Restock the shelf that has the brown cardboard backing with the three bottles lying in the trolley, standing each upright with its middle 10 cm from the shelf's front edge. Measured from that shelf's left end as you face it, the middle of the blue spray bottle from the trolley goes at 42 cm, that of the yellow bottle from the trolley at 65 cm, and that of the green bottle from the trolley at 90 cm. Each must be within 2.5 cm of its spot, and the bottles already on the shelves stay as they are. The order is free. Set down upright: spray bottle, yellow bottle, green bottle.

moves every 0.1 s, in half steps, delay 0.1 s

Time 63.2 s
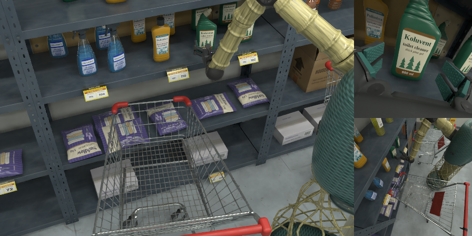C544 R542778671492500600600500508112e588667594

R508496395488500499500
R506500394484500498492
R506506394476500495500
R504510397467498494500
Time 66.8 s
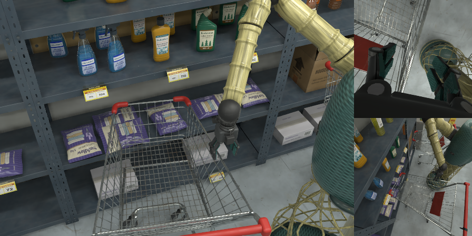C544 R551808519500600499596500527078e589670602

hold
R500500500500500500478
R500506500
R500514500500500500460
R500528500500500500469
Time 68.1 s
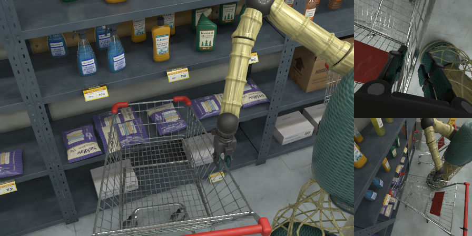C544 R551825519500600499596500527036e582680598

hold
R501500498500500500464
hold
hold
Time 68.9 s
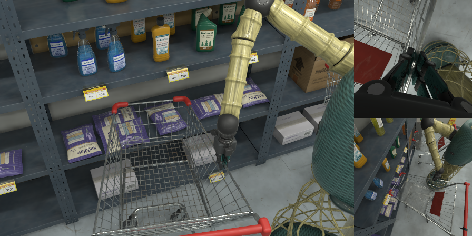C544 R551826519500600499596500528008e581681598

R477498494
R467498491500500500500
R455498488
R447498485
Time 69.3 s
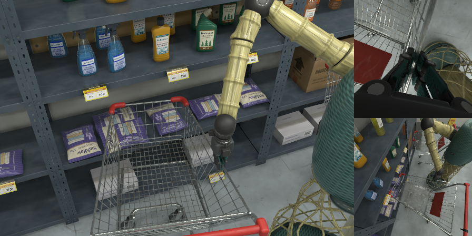C544 R548826518500600499596500528008e580682597

R440498482500502500500
R436498479500502500500
R436498476500502500500
R434498475
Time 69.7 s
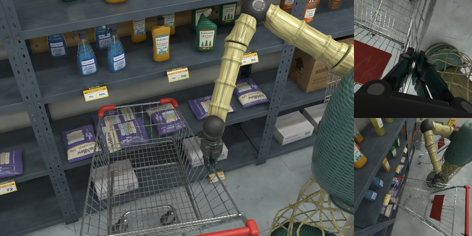C544 R536826516500600499595500531008e577687596

R437498475500504500500
R436498476502504501500
R436498476502504501500
R436498476502502501500
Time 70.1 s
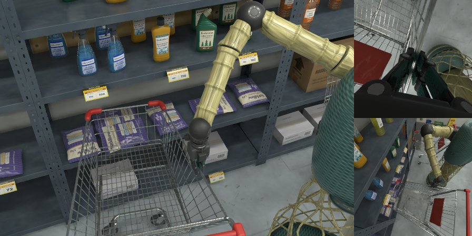C544 R523826512500600500595500532008e573693592

R437498478
R443498479
R451498482499504502500
R461498489
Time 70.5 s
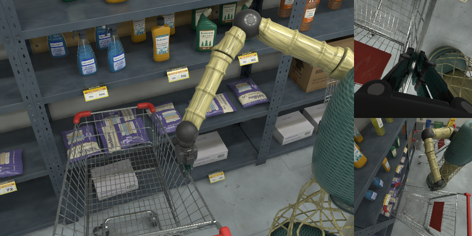C544 R511826508501600500594500533008e570699587

R471498492
R479498495
R487498498500502500500
R490498500
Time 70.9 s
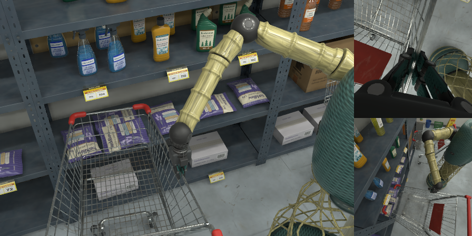C544 R506826506500600500595500533008e568702585

hold
hold
R500500500500500500500
hold
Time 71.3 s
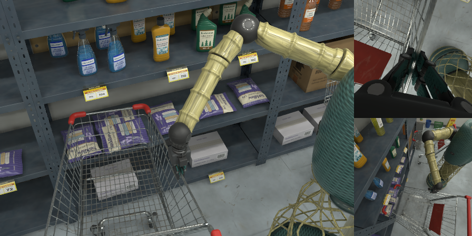C544 R505826506500600500595500533008e568702584

hold
hold
R500500500500500500523
hold
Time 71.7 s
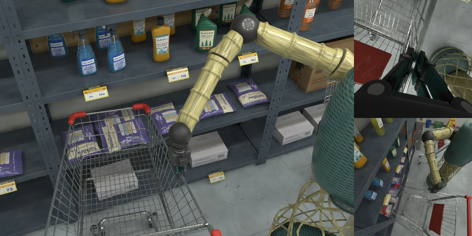C544 R505826506500600500594500533009e568702585

hold
R500500500
R498496499500500500539
R496486499
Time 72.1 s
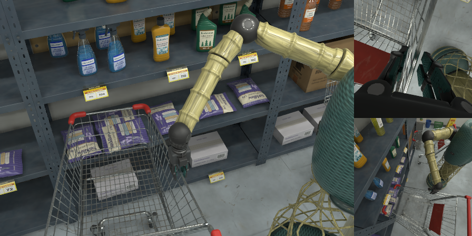C544 R505826506500600500594500533035e568702585

R496472499500502500540
R500456500500502500524
R508442499500500500530
R514426498
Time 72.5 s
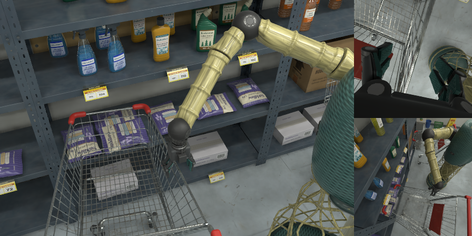C544 R505819506500600500595500532093e569699585

R521418498
R528414498500500500500
R531420498
R528432498
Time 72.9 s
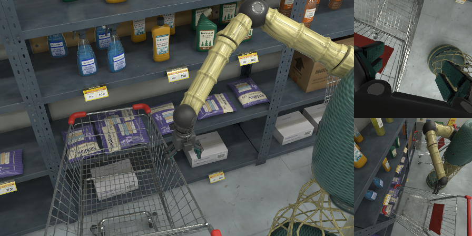C544 R510801506499600500595501532112e575687588

R524448497
R514466498
R508480499
hold
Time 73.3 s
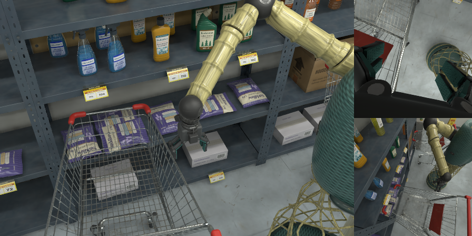C544 R514791505500600500595501532112e579679591

hold
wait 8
R502498501
hold
hold
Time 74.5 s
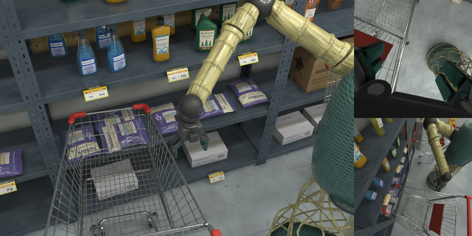C544 R514790505500600500595500532112e580678591

hold
hold
hold
hold
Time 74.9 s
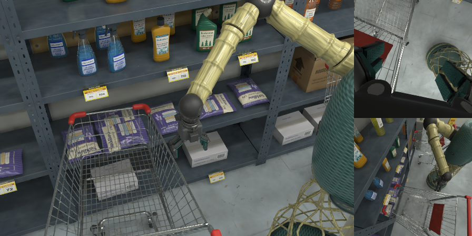C544 R514790506500600500595500532112e580678591

hold
hold
hold
hold
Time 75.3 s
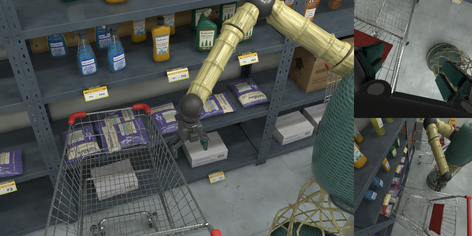C544 R514790506500600500595500532112e580678591

done
